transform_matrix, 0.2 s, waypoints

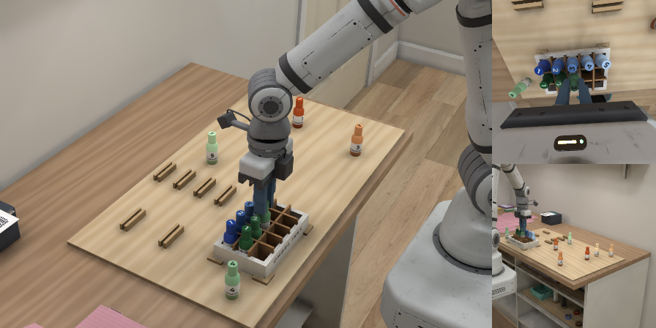R 397 227 103, 0 0 -100, 4 -100 0, 16. Camera -103 1093 894, 43 -69 -58, -84 -55 3
matrix: 0.999 0.040 -0.002 0.397 0.040 -0.999 0.000 0.227 -0.002 0.000 -1.000 0.103; gripper: 0.016

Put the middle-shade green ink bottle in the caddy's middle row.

matrix: 0.999 0.046 -0.001 0.397 0.046 -0.999 0.002 0.227 -0.001 -0.002 -1.000 0.085; gripper: 0.000
